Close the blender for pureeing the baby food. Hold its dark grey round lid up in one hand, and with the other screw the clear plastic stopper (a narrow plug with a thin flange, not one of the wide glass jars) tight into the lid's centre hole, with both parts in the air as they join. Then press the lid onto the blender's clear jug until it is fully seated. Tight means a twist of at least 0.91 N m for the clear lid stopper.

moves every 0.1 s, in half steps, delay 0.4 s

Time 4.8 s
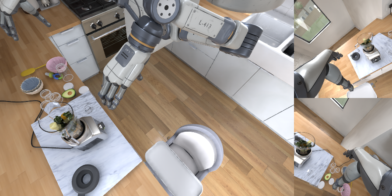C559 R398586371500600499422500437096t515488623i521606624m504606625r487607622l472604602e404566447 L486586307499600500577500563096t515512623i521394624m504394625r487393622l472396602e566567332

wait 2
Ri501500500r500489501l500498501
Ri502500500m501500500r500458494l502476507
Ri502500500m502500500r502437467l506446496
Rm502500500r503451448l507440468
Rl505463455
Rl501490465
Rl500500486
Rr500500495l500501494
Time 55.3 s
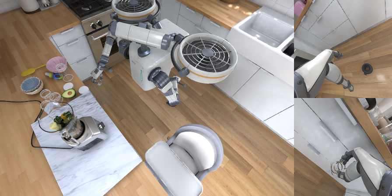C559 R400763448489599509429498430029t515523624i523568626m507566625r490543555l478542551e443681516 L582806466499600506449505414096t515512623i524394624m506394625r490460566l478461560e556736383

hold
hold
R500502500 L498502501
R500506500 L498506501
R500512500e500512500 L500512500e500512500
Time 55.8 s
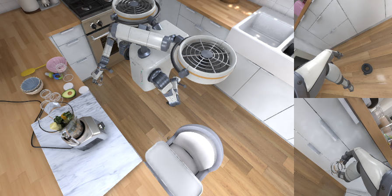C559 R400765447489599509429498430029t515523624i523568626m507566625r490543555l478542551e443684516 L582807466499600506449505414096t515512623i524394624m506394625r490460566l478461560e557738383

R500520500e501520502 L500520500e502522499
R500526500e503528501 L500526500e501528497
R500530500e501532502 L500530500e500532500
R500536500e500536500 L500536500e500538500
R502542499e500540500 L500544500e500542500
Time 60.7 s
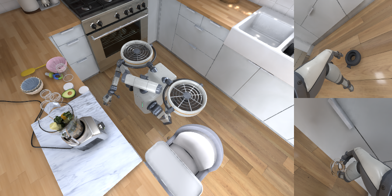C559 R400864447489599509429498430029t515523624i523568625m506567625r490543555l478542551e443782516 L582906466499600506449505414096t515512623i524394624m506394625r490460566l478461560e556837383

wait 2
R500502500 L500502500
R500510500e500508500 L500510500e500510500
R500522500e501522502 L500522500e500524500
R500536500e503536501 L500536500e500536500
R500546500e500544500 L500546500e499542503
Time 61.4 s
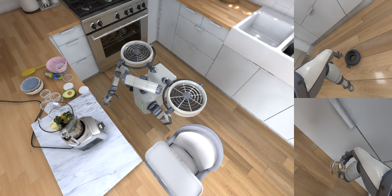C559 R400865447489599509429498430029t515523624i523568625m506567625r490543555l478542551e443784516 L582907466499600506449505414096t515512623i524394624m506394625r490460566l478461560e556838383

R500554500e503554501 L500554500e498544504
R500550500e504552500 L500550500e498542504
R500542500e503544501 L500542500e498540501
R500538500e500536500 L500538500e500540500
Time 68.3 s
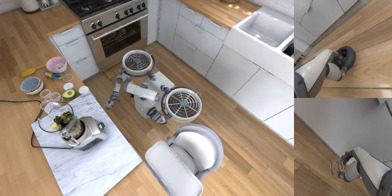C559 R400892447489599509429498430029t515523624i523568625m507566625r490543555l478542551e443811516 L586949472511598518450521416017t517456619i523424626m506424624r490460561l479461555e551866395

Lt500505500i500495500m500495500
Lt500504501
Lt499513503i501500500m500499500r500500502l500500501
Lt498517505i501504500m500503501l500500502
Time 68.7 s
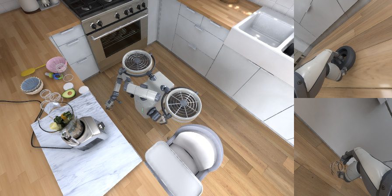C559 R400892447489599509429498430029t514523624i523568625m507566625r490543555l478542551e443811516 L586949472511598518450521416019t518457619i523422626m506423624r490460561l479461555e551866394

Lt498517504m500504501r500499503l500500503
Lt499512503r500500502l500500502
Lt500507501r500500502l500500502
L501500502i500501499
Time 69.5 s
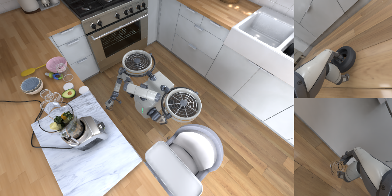C559 R400892447489599509429498430029t514523624i523568625m507566625r490543555l478542551e443811516 L586949472511598518450521416044t515481624i524421626m506422625r490460565l478461558e551866395

L505500509503500498500r500500501e498498513
L504500507t500501500e499498510
L503500505t500501500e499500507
Le499500503
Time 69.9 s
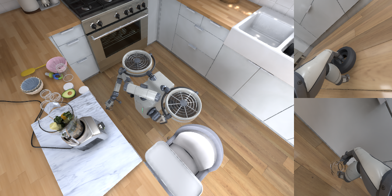C559 R400892447489599509429498430029t514523624i523568625m507566625r490543555l478542551e443811516 L587949474512597519450523416044t515482624i523423625m506422625r490460565l478461559e551866397

L500500500
hold
hold
Lt500495500i500504500m500504500
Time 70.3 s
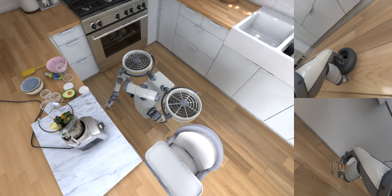C559 R400892447489599509429498430029t514523624i523568625m507566625r490543555l478542551e443811516 L587949475512597520450524417046t515483624i524422625m506422625r490460566l478461559e551865398

hold
Lt500495500i500504500m500504500
Lt500496500i500504500m500504500
Lt500496500i500504500m500504500
Lt500496500i500504500m500504500
Lt500496500i500504500m500504500
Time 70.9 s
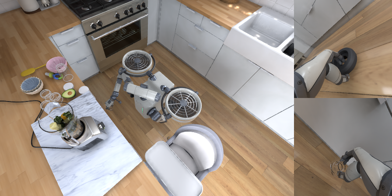C559 R400892447489599509429498430029t514523624i523568625m507566625r490543555l478542551e443811516 L587949475512597520450524417040t515480624i523425625m506426625r490460566l478461559e550866398

Lt499496500i500503500m500504500
Lt499496500i500504500m500504500
Lt500496500m500504500
Lt500501500i500504500m500504500
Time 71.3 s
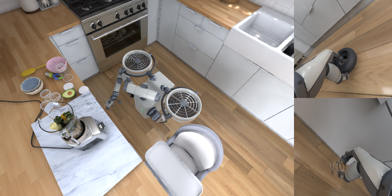C559 R400892447489599509429498430029t514523624i523568625m507566625r490543555l478542551e443811516 L587949475512597520450524417030t516475624i523430625m506430625r490460566l478461559e550866398

Lt500499499i500499500m501500500
Lt501486496i499505499m500505498r500500498l501500499
Lt503473491i499510497m499509496r500500497l501500497
Lt503468487i498515495m499514493
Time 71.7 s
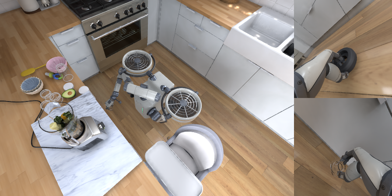C559 R400892447489599509429498430029t514523624i523568625m507566625r490543555l478542551e443811516 L587949475512597520450524417023t515472625i524434625m506436625r490460566l478461559e550866398

Lm499515493r500500497l501500497
Lt503471488i498516495m499516493r500500497
Lr500500497l500500498
Lr500500497l500500498
hold
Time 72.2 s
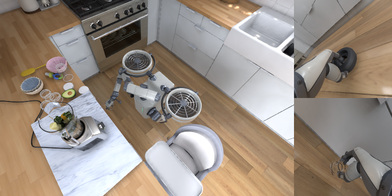C559 R400892447489599509429498430029t514523624i523568625m507566625r490543555l478542551e443811516 L587949475512597520450524417018t515469624i524434625m506436625r490460564l479461557e550866398

Lm500514494r500499497l500499498
Rt504524493i498486496 L500498500
R500494500 L500494500e500494500
R500488500e500486500 L500486500r499499499l500499499e500486500
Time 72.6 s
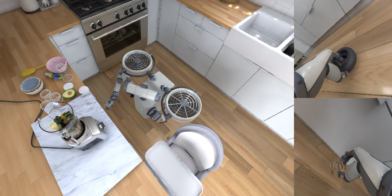C559 R400892447489599509429498430029t514523624i523568625m507566625r490543555l478542551e443811516 L587949475512597520450524417018t515469624i523435625m505437625r491460560l479461554e550865398

R500482500e500480500 L500480500e500480500
R500474500e500474500 L500474500e500474500
R500468500e500468500 L500466500r500499499l500499499e499468498
R500464500e500462500 L500460500e499462498
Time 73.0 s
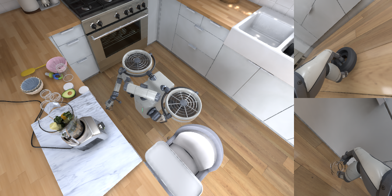C559 R400891447489599509429498430029t515523624i523568625m507566625r490543555l478542551e443811516 L587948475512597520450524417018t515469624i523435625m506436625r491459557l479460552e551865398

R500458500e500456500 L500456500e502458496
R500452500e503454501 L500450500e508458491
R500448500e505454501 L500448500e511458487
R500452500e504456502 L500452500e507458492
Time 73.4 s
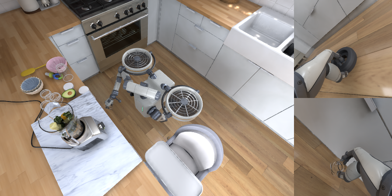C559 R400885447489599509429498430029t515523624i523568625m507566625r490543555l478542551e443805516 L587942475512597520450524417018t515469624i523435625m506436625r490458556l478458551e551859398

R500460500e500460500 L500458500e501460497
R500462500e500462500 L500460500502500499500e499462498
R498460501e500460500 L500460500e499460498
R500460500t502524493e500460500 L500460500e500460500
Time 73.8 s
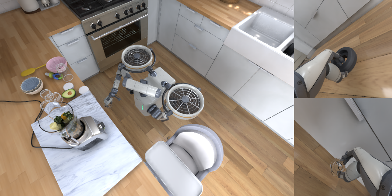C559 R400874447489599509429498430029t515523624i523568625m507566625r490543555l478542551e443795516 L587931475512597520450524417018t515469624i523435625m506436625r490458556l478458551e552850397

R500462500e500460500 L500460500e498460501
R500460500e500458500 L500458500e500458500
R500458500e500458500 L500458500e501460497
R500460500e500460500 L500458500e501460497
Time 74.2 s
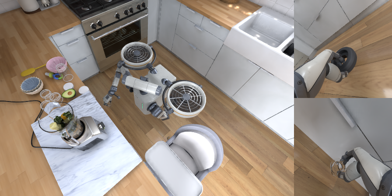C559 R400865447489599509429498430029t515523624i523568625m507566625r490543555l478542551e444787516 L587922475512597521450524417018t515469624i523435625m506436625r490458556l478458551e552841397

R500464500e500460500 L500462500e498460501
R500460500e500458500 L500458500e500460500
R500458500e500458500 L500456500e499458498
R500460500e500458500 L502460499e498458501
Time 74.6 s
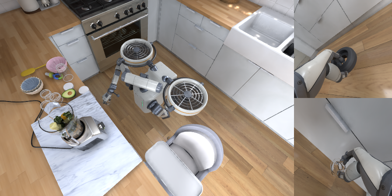C559 R400856447489599509429498430029t515523624i523568625m507566625r490543555l478542551e444777516 L587913475512597521450524417018t515469624i523435625m506436625r490458556l478458551e553832397

R500458500e500458500 L500458500e500460500
R500458500e501458502 L500456500e501460497
R500460500e500460500 L500460500e500460500
R500460500e500460500 L500460500e498460501
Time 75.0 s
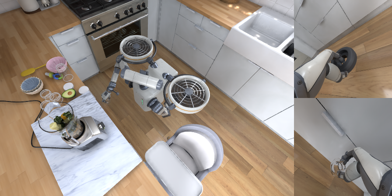C559 R400847447489599509429498430029t515523624i523568625m507566625r490543555l478542551e444768516 L587904475512597521450524417018t515469624i523435625m506436625r490458556l478458551e552823397

R500458500e500458500 L500456500e501460497
R500460500e500458500 L500458500e501460497
R500460500e500460500 L500460500e500460500
R500462500e500462500 L500462500e498460501
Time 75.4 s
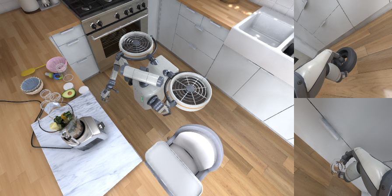C559 R400838447489599509429498430029t515523624i523568625m507566625r490543555l478542551e444759516 L587895475512597521450524417018t515469624i523435625m506436625r490458556l478458551e552814397

R500460500e500460500 L500458500e500460500
R500458500e501458502 L500456500e501458497
R500458500e500458500 L500458500e498458501
R500460500t501524493e500458500 L500460500e498458501
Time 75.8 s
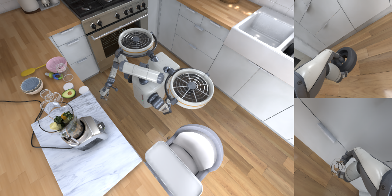C559 R400829447489599509429498430029t515523624i523568625m507566625r490543555l478542551e443750516 L587886475512597521450524417018t515469624i523436625m506436625r490458556l478458551e552805397

R500460500e500458500 L500460500e498460501
R500456500e500458500 L500456500e501460497
R500458500e500458500 L498456501e501460497
R500460500e500460500 L500458500e501460497
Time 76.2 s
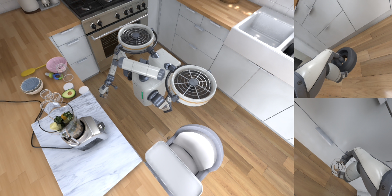C559 R400820447489599509428498430029t515523624i523568625m507566625r490543555l478542551e444741516 L587877475512597521450524417018t515469624i523435625m506436625r490458556l478458551e552796397

R500460500e500458500 L500458500e502458499
R500460500e500460500 L500460500e498460501
R500462500e500460500 L500460500e498460501
R500458500e500458500 L500458500e500458500
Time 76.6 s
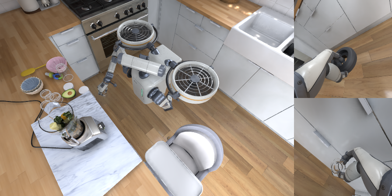C559 R400811447489599509429498430029t514523624i523568625m507567625r490543555l478542551e444732516 L587868475512597521450524417018t515469624i523436625m506436625r490458556l478458551e552787397

R500458500e500458500 L502458499e500458500
R500462500t504523493e499460498 L502462499e497460502
R500468500e496462498 L498466501m499515493r500499500e491462508
R500474500e496468498 L498472501e487466510
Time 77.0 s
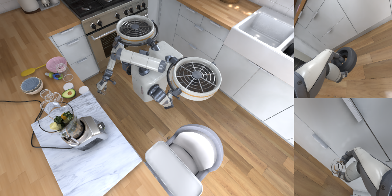C559 R400802447489599509429498430029t514523624i523568625m507567625r490543555l478542551e444723516 L587859475512597521450524417018t515469624i523436625m506437625r490458556l478458551e552778397

R500480500e497476499 L500480500e494476506
R499486498e500486500 L500486500e498486501
Re500496500
hold
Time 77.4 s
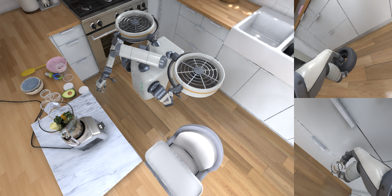C559 R400795447489599509428498430029t515523624i523568625m507566625r490543555l478542551e443715516 L587851475512597521450524417018t515469624i523436625m506437625r490458556l478458551e552769398

hold
R500498500
hold
hold
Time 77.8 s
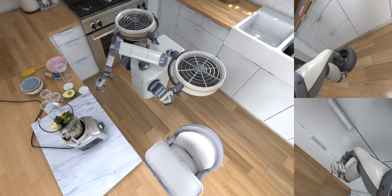C559 R400792447489599509429498430029t515523624i523568625m507566625r490543555l478542551e443711516 L587849475512597521450524417018t515469624i523436625m506437625r490457556l478458551e550765399

R500496500 L500496500
R500492500e500492500 L500492500e502492499
R500486500e500484500 L502484499e500484500
R500480500e500478500 L500478500e500478500
R500474500e500472500 L500472500e499474498
R500466500e500466500 L500466500e499468498
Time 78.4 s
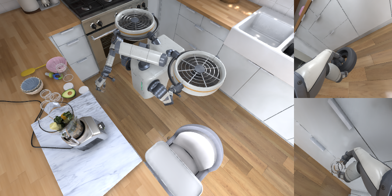C559 R400792447489599509429498430029t515523624i523568625m507566625r490543555l478542551e443711516 L587849475512597521450524417018t515469624i523436625m506437625r490457556l478458551e551765398

R500460500e500460500 L500460500e501462497
R500454500e503458501 L500454500e506458494
R500450500e504456502 L500448500e510458490
R500452500e504456502 L500450500e508458491
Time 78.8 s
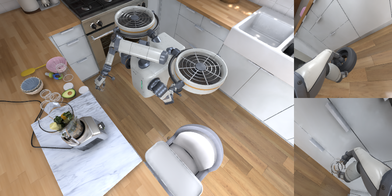C559 R400787447489599509428498430029t515523624i523568625m507566625r490543555l478542551e443707516 L588843475513597521450524417018t515469624i523436625m506437625r490457556l478458551e551761398

R500456500e503456501 L500454500e504458495
R500460500e500458500 L500458500e500460500
R500458500e500458500 L500458500e501460497
R500460500e500460500 L500460500e499460498
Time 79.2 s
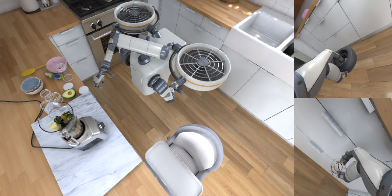C559 R400776447489599509429498430029t515523624i523568625m507566625r490543555l478542551e443698516 L587833475512597521450524417018t515469624i523436625m506437625r490457556l478458551e552752397

R500462500e500460500 L500460500e498460501
R498460501e500458500 L500458500e500458500
R500458500e500458500 L500456500e501460497
R500458500e500458500 L500458500e499460498
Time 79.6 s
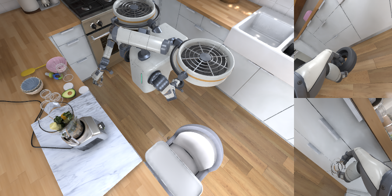C559 R400767447489599509429498430029t515523624i523568625m507566625r490543555l478542551e444688516 L587824475512597521450524417018t515469624i523436625m506437625r490457556l478458551e553743397

R500462500e500460500 L499462498e498460501
R500458500e500458500 L498458501e500458500
R500458500t502523494e500458500 L500458500e500460500
R500460500e500460500 L500458500e500460500
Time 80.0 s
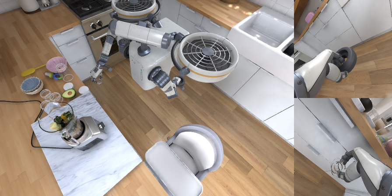C559 R400758447489599509429498430029t515523624i523568625m507566625r490543555l478542551e444679516 L588815475513597521450524417018t515469624i523436625m506437625r490457556l478458551e553734397

R500458500e500460500 L500456500e501460497
R500458500e500458500 L500456500e501460497
R500460500e500460500 L502460499e500460500
R500460500e500460500 L500460500e498460501
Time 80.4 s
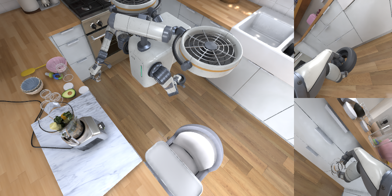C559 R400749447489599509429498430029t515523624i523568625m507566625r490543555l478542551e444670516 L587806475512597521450524417018t515469624i523436625m506437625r490457556l478458551e552725397

R500460500e500460500 L498458501e498460501
R500458500e500458500 L500458500e502460499
R500460500e500458500 L500458500e502460499
R500460500e500460500 L500458500e498460501
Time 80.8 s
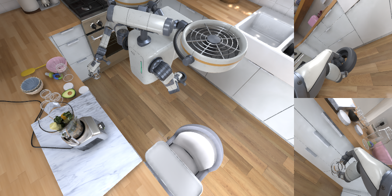C559 R400740447489599509429498430029t514523624i523568625m507566625r490543555l478542551e444661516 L587797475512597521450524417018t515469624i523436625m506437625r490457556l478458551e552716397

R500458500e500460500 L500458500e500460500
R500460500e500460500 L500460500e500460500
R500460500e500460500 L500458500e500460500
R500458500e500458500 L500456500e499458498
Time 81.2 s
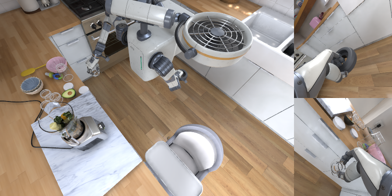C559 R400731447489599509429498430029t514523624i523568625m507566625r490543555l478542551e444652516 L587788475513597521450524417018t515469624i523436625m506437625r490457556l478458551e553707397

R500458500e500456500 L500456500e500458500
R500458500e500456500 L500458500e500458500
R500460500e500458500 L500458500e498458501
R500458500e500458500 L500458500e498458501
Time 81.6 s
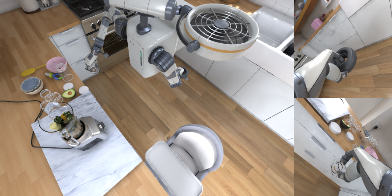C559 R400722447489599509429498430029t514523624i523568625m507566625r490543555l478542551e444643516 L587779475512597521450524417018t515469624i523436625m506437625r490457556l478458551e552698397

R500456500e500456500 L500458500e500458500
R500458500e500458500 L500458500e500460500
R500460500e500460500 L500458500e499460498
R500460500e500460500 L500458500e500460500
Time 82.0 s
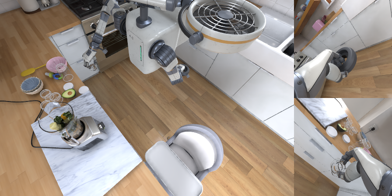C559 R400713447489599509429498430029t514523624i523568625m507566625r490543555l478542551e444634516 L587770475512597521450524417018t515469624i523436625m506437625r490457556l478458551e552689397

R500458500e500458500 L500458500e502458499
R500460500e500460500 L500458500e500460500
R500464500e497460499 L500462500t503471489i498516494e495460503
R500470500e495464499 L500470500e489462509
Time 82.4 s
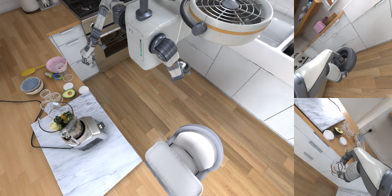C559 R400703447489599509429498430029t514523624i523568625m507566625r490543555l478542551e444622516 L587759475512597521450524417018t515469624i523436625m506437625r490457556l478458551e552677397

R499476498e496470498 L500476500e489468509
R499482498e497480499 L500482500e495480503
R500488500 L500488500e500490500
hold
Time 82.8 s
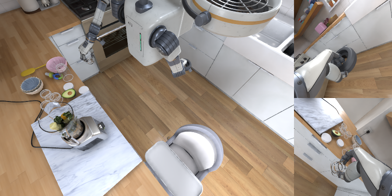C559 R400695448489599509428498430029t514523624i523568625m507566625r490543555l478542551e443616516 L587752475513597521450524417018t515469624i523436625m506437625r490457556l478458551e552671397

R500498500 L500498500
hold
hold
L497500499
